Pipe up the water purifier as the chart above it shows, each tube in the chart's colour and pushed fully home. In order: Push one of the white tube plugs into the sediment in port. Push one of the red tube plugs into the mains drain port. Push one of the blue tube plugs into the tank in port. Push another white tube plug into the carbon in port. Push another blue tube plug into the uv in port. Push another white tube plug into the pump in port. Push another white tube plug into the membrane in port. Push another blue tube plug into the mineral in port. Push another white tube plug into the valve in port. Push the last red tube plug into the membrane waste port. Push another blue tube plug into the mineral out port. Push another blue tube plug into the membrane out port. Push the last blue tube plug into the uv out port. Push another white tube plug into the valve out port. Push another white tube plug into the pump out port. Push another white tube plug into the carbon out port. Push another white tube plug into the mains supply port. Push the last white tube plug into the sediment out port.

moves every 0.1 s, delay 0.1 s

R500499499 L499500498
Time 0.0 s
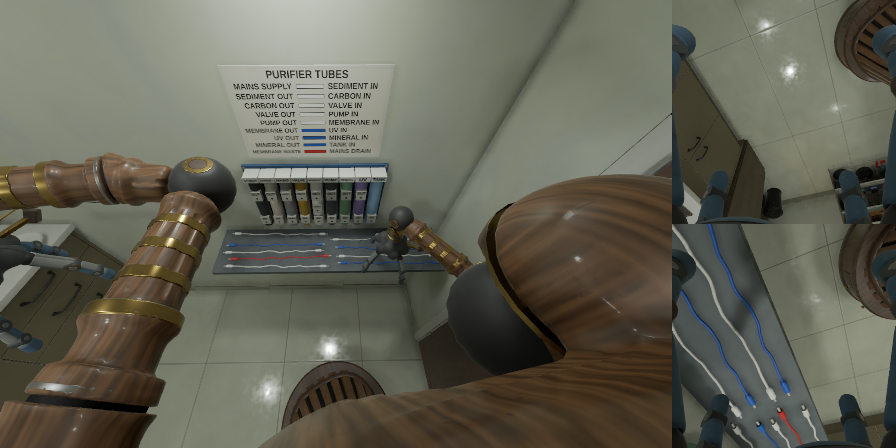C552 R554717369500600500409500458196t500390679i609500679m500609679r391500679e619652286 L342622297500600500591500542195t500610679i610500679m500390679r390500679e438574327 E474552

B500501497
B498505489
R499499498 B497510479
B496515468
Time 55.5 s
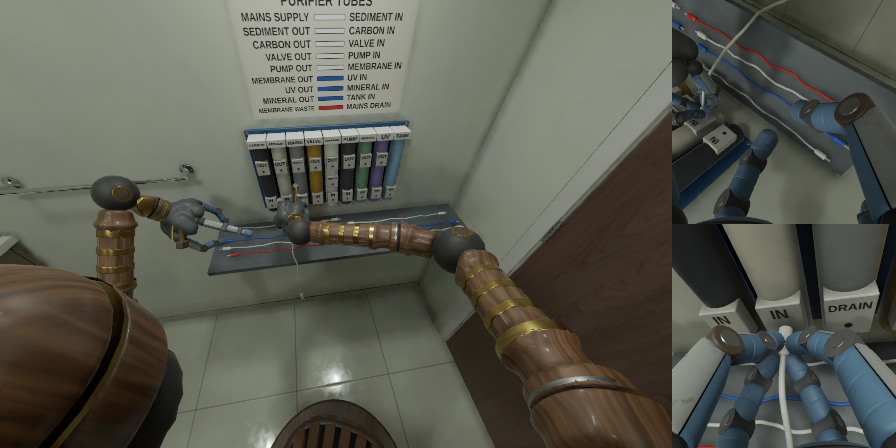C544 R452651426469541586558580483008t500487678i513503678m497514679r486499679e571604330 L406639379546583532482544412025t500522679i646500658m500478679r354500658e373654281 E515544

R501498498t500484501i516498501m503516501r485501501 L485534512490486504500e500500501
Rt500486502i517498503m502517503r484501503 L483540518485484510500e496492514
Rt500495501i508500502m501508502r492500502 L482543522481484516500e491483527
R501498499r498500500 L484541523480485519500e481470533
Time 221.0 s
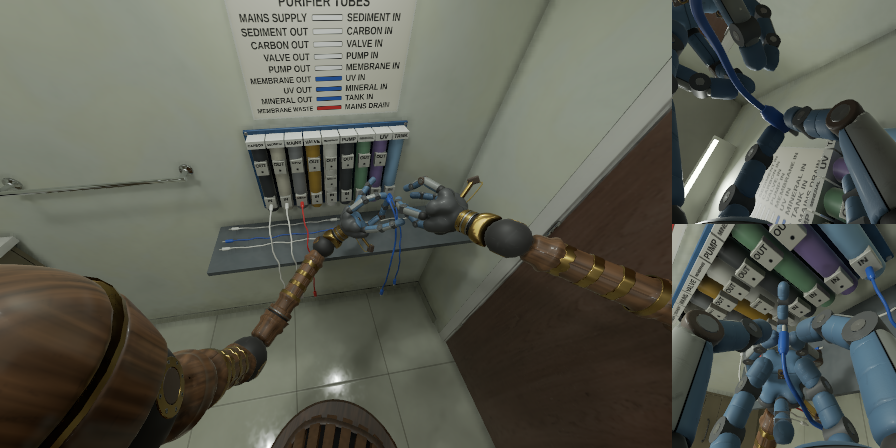C544 R555609387451526583505596473040t500471679i530500679m500530678r470500679e664591256 L541619399575436518562577515007t500514677i616500677m500487678r384500677e437676296 E515544

hold
hold
hold
hold
hold
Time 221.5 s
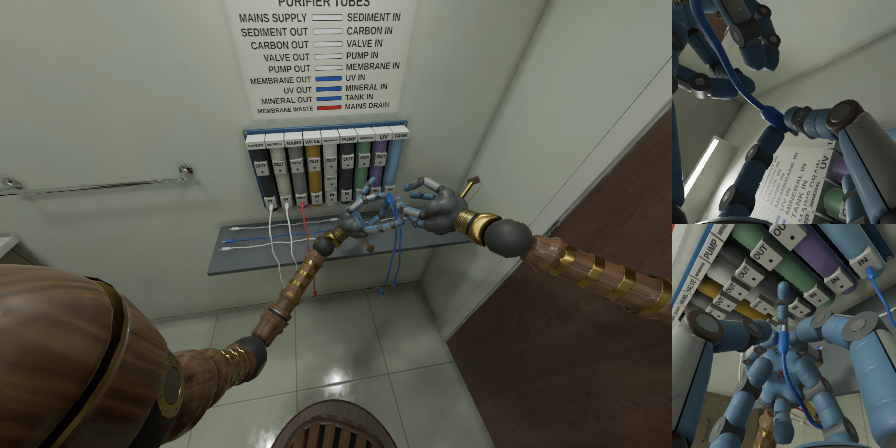C544 R555609387451526583505596473040t500471679i530500679m500530678r470500679e664591256 L541619399575436518562577515007t500514677i616500677m500487678r384500677e437676296 E515544

hold
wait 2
R494502500e496511505
R489506502500501500500t500502500i498500500m500498500r502500500e492522509
R484510505501502500500t500501499r502500499e488528514 Lt501481488m497524484
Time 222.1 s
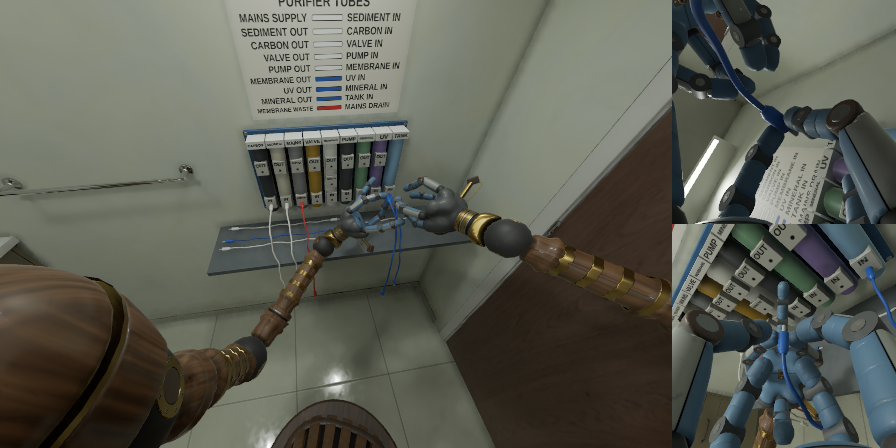C544 R555610387451526583505596473040t500471679i530500679m500530678r470500679e664592256 L541619399575436518562577515007t500514677i616500677m500487678r384500677e437676296 E515544

R481512506501503500500t500505498i493500497m500494497r507500497e486529516
R482512506t500502500i497500500m500497500r503500500
R485510505t500502500i497500499m500497499r503500499
R489507504t500505498i493500497m500492497r507500497
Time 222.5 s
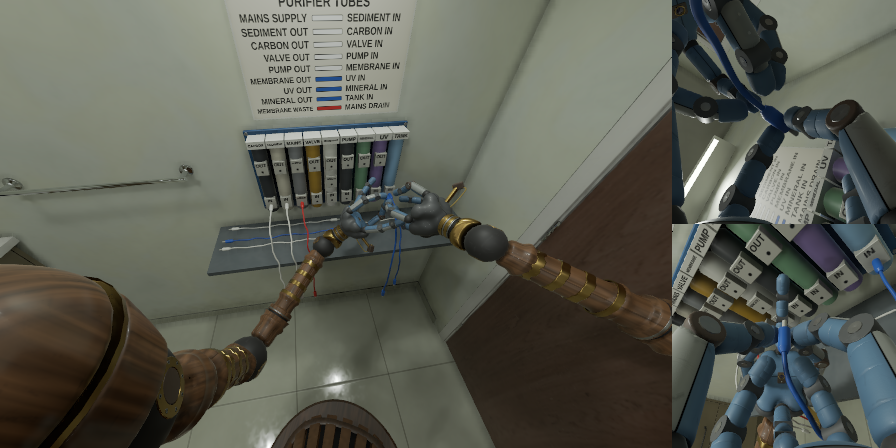C544 R548615390453525585504596474031t500474678i525500677m500525677r475500677e659604262 L541620399575436518562577515007t500514678i616500677m500487678r384500677e437676296 E515544

R492504503t500503501i498500501m500498501r502500501
R495502501
Rt500501502i500500503m500500503r500500503
Rt500504500i497500501m500497501r503500501
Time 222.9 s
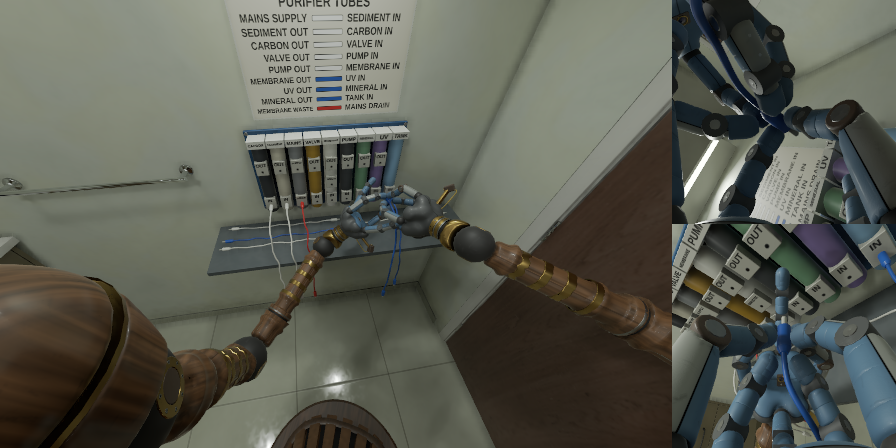C544 R544618392453525585504596474026t500477678i523500678m500523678r478500678e656607265 L541620399575436518562577514007t500514678i616500677m500487678r384500677e437676296 E515544

Rt500505500i495500500m500495500r505500500
Rt500505500i494500500m500494500r506500500
Rt500505500i494500500m500494500r506500500
Rt500505500i494500500m500494500r506500500
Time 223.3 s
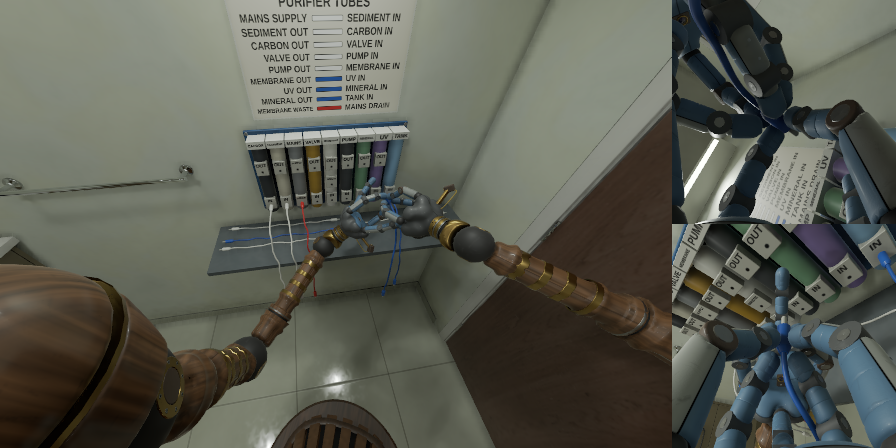C544 R544618392453525585504596474017t500482679i519500679m500519679r482500679e656607265 L541620399575436518562577515007t500514678i616500677m500487678r384500677e437676296 E515544

Rt500500499i499500499m500494499r506500499
Rt500501499i497500498m500498499r502500499
Rt500507497i490500495m500492496r508500496
Rt500511496i485500493m500488493r512501493
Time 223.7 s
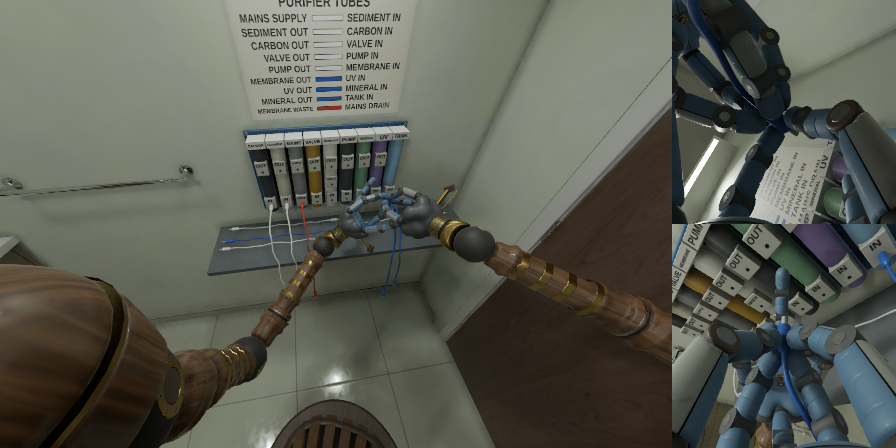C544 R545618392453525585504596474012t500483679i517500680m500514680r486499680e656607265 L541620399575436518562577515007t500514678i616500677m500487678r384500677e437676296 E515544

hold
hold
hold
Rt500512493i481499489m500483490r517500490 Lt500490494m498513493
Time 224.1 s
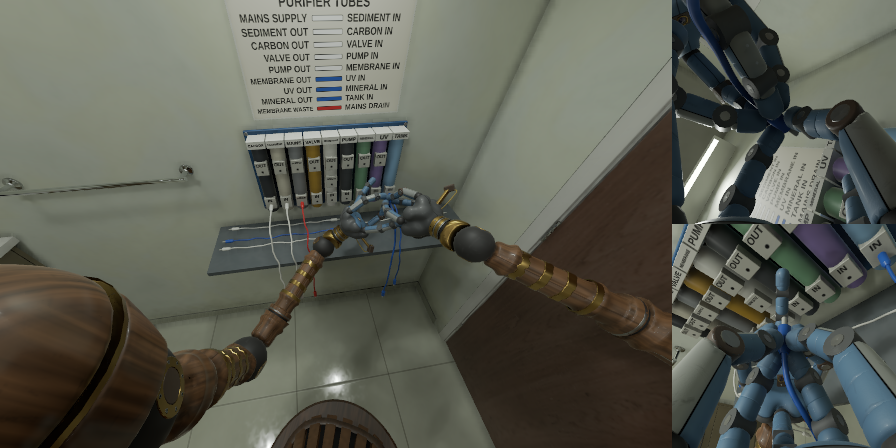C544 R545618392453525585504596474009t500485680i515501680m500514679r487500679e656607265 L541620399575436518562577515007t500514678i616500677m500487678r384500677e437676296 E515544

Rt500515491i477499486m500478487r521500487 Lt500499500m500501500
Rr522500487 Lt500501500m500499500
Rt500517489i474499483m500475484r524500484 Lt500501499m500499499
Rt500519488i471499481m500473481r527500482 Lt500502499m500498499
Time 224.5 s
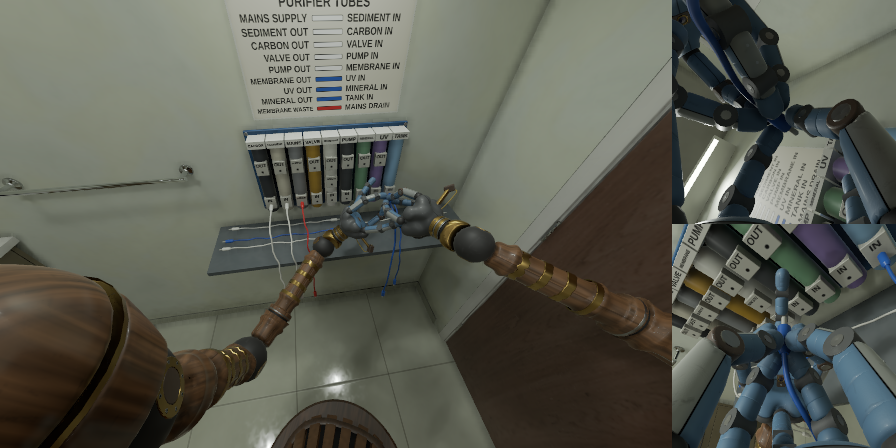C544 R545618392454525585504596474008t500486679i515501680m500514679r487500679e656608265 L541620399575436518562577514011t500516679i616500677m500485678r384500677e437676296 E515544

Rt500515491i477499486m500478486r521500487 Lm500497500
Lt500505500i512500493m500494500r487500493
Lt500505501i517500491m500494501r483500491
Li517500490r483500490
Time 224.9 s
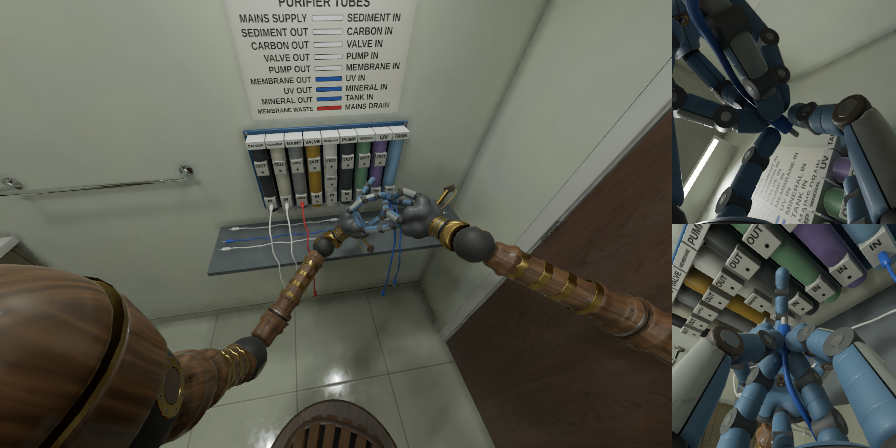C544 R544618392453525585504596474008t500486679i515501679m500513679r487500679e656608265 L541620399575436518562577514019t500520678i622500674m500481678r378500674e437676296 E515544

Li516500489r484500489
Li512500491r487500490
Li510500492r490500492
L498500499
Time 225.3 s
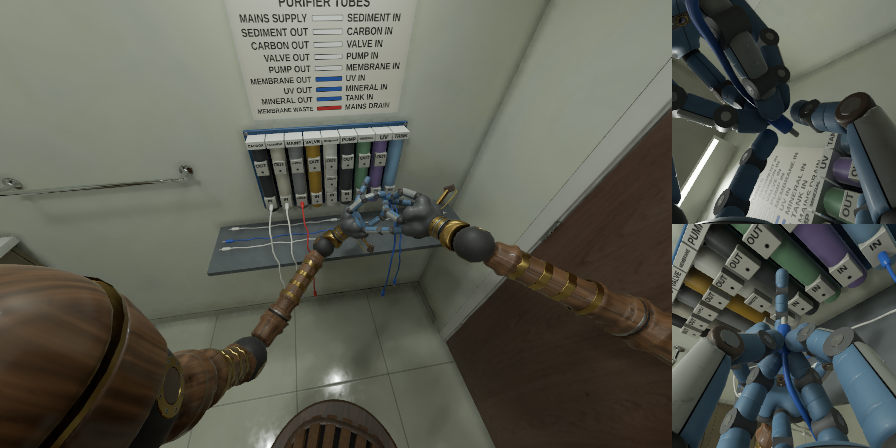C544 R544618392453525585504596474008t500486679i515501679m500513679r487500679e656607265 L541620399575436518562577514025t500522679i642500661m500478678r358500661e437676296 E515544

L496502498
L490504497
L483507495
R500499499 L475510492500500500500i501500499
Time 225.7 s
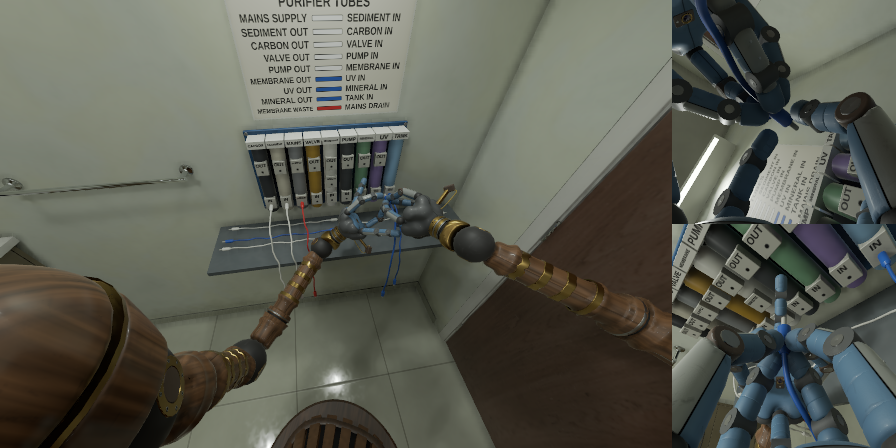C544 R544618392453525585504596474008t500486679i515501679m500513679r487500679e656607265 L538621398575436518562577514025t500522679i645500658m500478678r354500658e437676294 E515544

R502499501501500499500 L465510490498499502500e494508476
R504500504501500497500 L463508489494499506500e499510467
R507502507500500494500 L466505490490498510500e511510462
R508505510500500492500 L473504492487497512500
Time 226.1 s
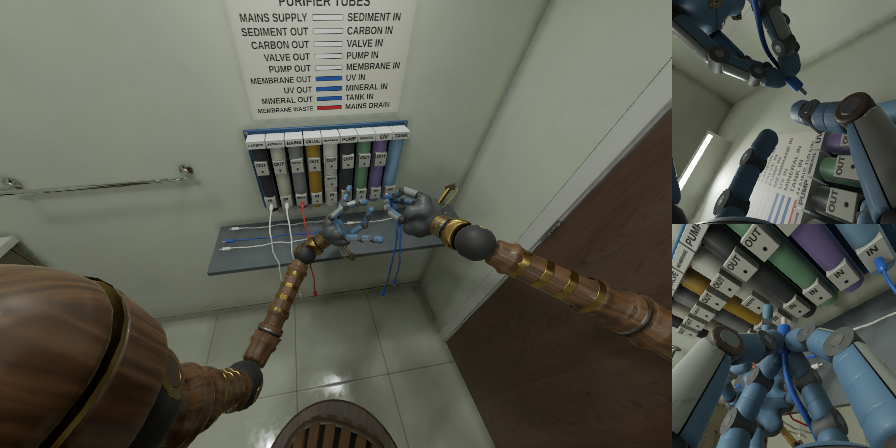C544 R546618394454526585507596475008t500486679i515501679m500513679r487500679e657606265 L524626395578443524557582510025t500522679i645500659m500478678r354500658e436680282 E515544

R507510513501501491500 L481503494484496513500
R505513514501501491500 L486503496483495515500
R503516516501501490500 L487503497483495516500
R499520518501501489500 L486504497482495516500
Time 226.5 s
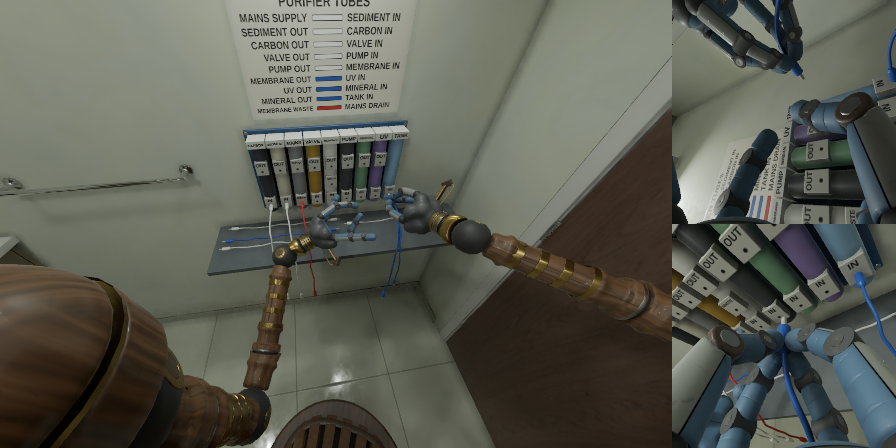C544 R550623400459531586520595476008t500486679i515501679m500513679r487500679e657599270 L516628394586469541537592492025t500522679i645500659m500478678r354500658e444683267 E515544

R497523520501501488500e488498523 L486504497481495517500
R495526522501501486500e485498527 L485504497479494519500
R495529524501501485500e482497530 L485505496477494520500
R494529524501501486500t500516490i475499484m500476485r523500485e481498529 L484505497477494520500
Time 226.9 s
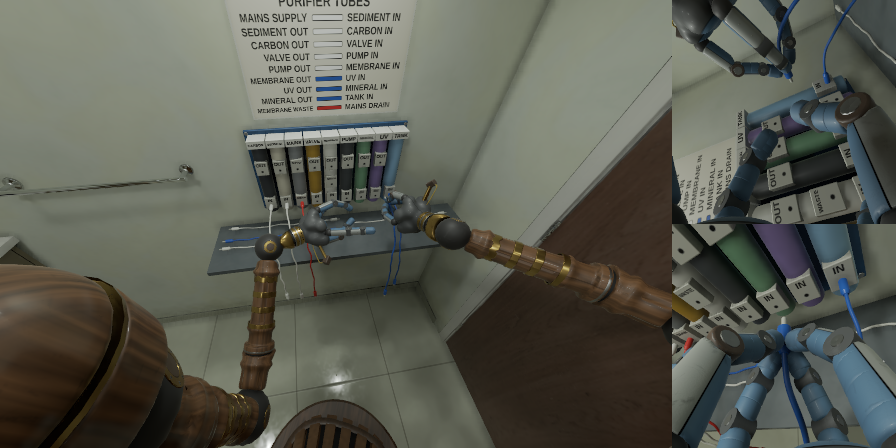C544 R549634410466537587538590477008t500486679i515501679m500513679r487500679e652598280 L510632393585507552513593465025t500522679i644500659m500478678r354500658e443682267 E515544

R495526524501501488500t500518489i472499482m500473482r526500483e480500527 L484505498477493520500
R495522523500501490500t500521487i469499479m500470479r529500480e481500525 L486505497478494520500
R495518522500501493500e482501522 L487504497479495519500
R495513521500501495500t500518489i473499483m500474483r525500483e483501519 L488503498479495518500
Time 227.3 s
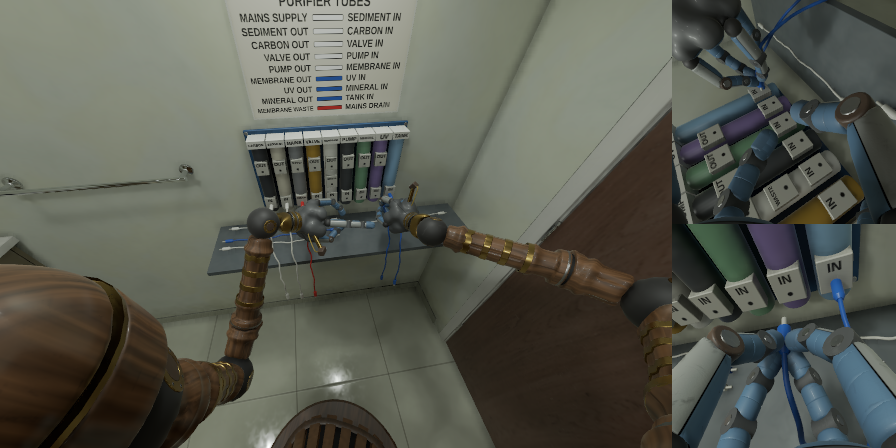C544 R548646421474541587553582477007t500486679i515501679m500513679r487500679e644597291 L503636391571549550492576436025t500522679i644500659m500478678r354500658e429678286 E515544

R496509520t500520488i471499481m500472481r528500481e484501517 L488504498479494518500
R497506517500500499500t500521487i469499479m500470479r529500480 L489504498481495517500
R499503512t500519489i472499482m500473482r526500482 L493502498486497513500e486471544
R499500507t500515491i477499486m500478486r521500486 L496500498491498508500e486476530
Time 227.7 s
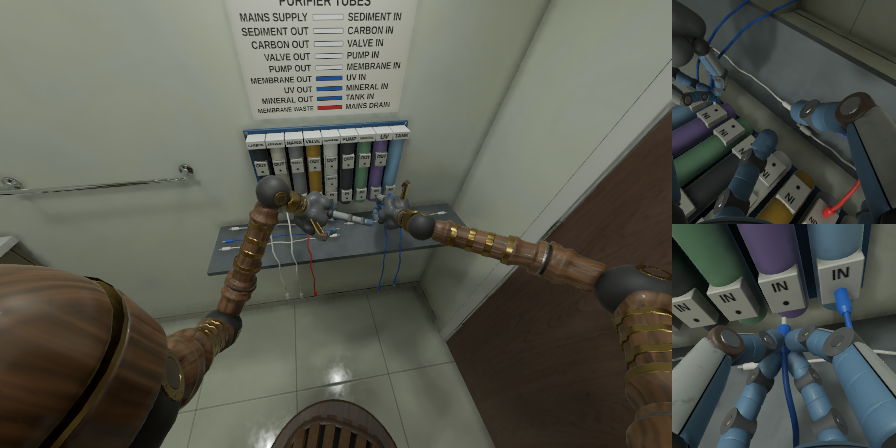C544 R547651430476542587555580477007t500486679i515501679m500513679r487500679e638598298 L497639390551578537482551416025t500522679i644500659m500478678r354500658e418665312 E515544

R499499502 L498500498495499504500e490486515
Rr521500487
hold
hold
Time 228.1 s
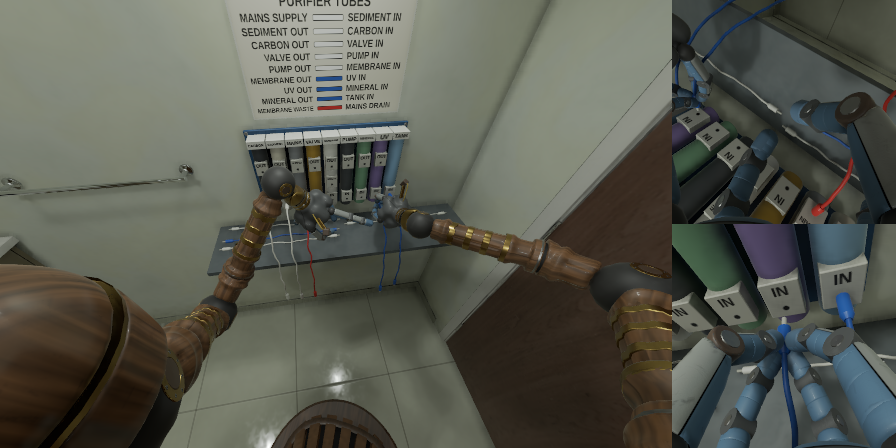C544 R546651431475542587555580477008t500486679i515501679m500513679r487500679e637598299 L496640390546583533481545413025t500522679i644500659m500478678r354500658e414659319 E515544

L500499499
hold
R501499499 L501499498
hold
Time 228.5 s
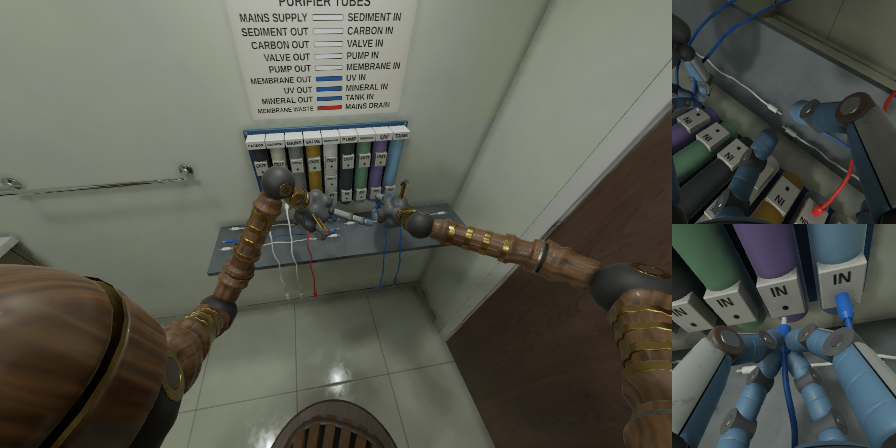C544 R546651431475542587555580477008t500486679i515501679m500513679r487500679e637598299 L496640390546583532481545413025t500522679i644500659m500478678r354500658e414659319 E515544

R501499499
hold
hold
hold
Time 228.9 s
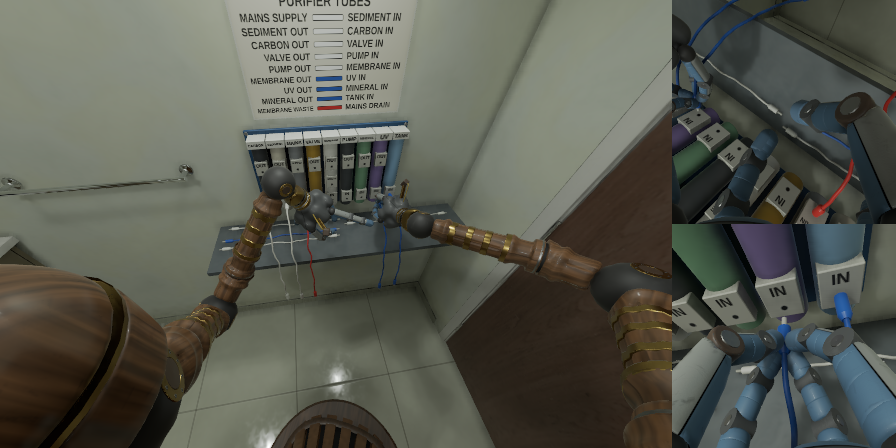C544 R547651431475542587555580477008t500486679i515501679m500513679r487500679e637598299 L497640390546583532480545413025t500522679i644500659m500478678r354500658e414659319 E515544

hold
hold
hold
hold
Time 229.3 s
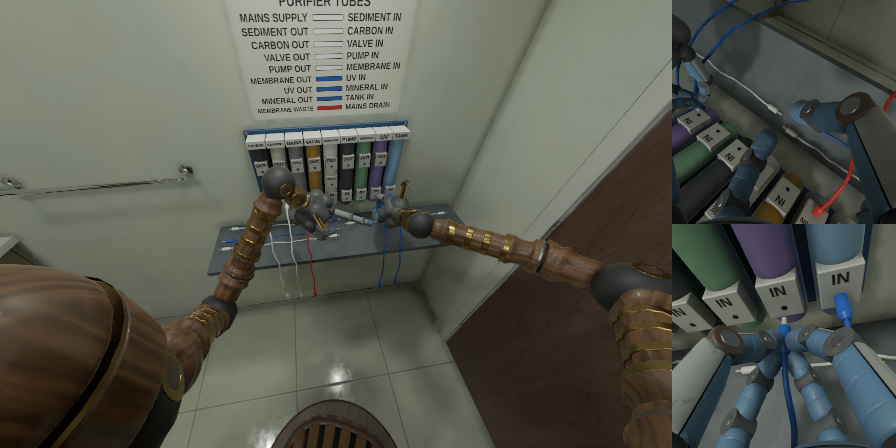C544 R547651431476542587555580477008t500486679i515501679m500513679r487500679e637598299 L497640390546583532480545413025t500522679i644500659m500478678r354500658e414659319 E515544

hold
R500499500
R499499503
R499499506
R498499507
